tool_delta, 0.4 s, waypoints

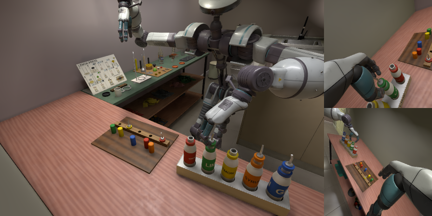R -228 161 1161, 0 100 0, -11 0 -99, 119, tips 21 -14 152, 30 130 154, 6 130 155. L 179 434 488, -3 100 0, 88 2 48, 44, tips 22 -26 153, 34 -90 154, 9 -90 154. Base. Camera 677, -2 52 85, 100 4 0

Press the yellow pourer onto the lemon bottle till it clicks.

R500499500t500500500i500500500 L519492440499500503501t500500500i500500500m500500500 B500500500
